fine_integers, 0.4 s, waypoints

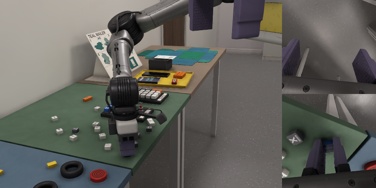R 445 -143 781, 0 -1 -100, 21 98 0, 17. L 402 200 1155, 0 0 -100, 0 -100 0, 94. Camera 677 563 1207, -35 -88 -33, -92 38 -4
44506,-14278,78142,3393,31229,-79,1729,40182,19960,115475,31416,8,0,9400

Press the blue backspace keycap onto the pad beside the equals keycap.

44455,-14834,81077,2704,31237,10,1027,40168,19952,115455,31416,4,0,9400
